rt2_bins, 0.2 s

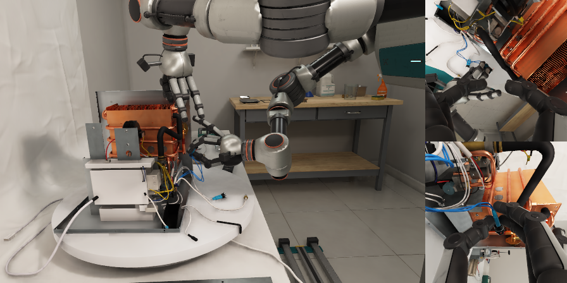R 659 18 236, 98 -17 -8, 8 -1 100, 3, tips 0 -10 145, 23 5 146, 0 11 147, -23 92 137. L 700 69 380, 15 -25 -96, 66 -70 29, 23, tips 0 21 129, 23 -103 129, 0 -20 131, -23 -102 129. Base. Camera 475 794 475, 16 -95 -26, -99 -16 -3

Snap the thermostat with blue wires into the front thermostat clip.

0 138 132 136 125 103 134 255 128 128 128 128 128 128 128 128 128 128 128 128 137 126 132 128 128 128 207 128 128 128 128 128 128 128 128 128 128 128 128 128 128 128
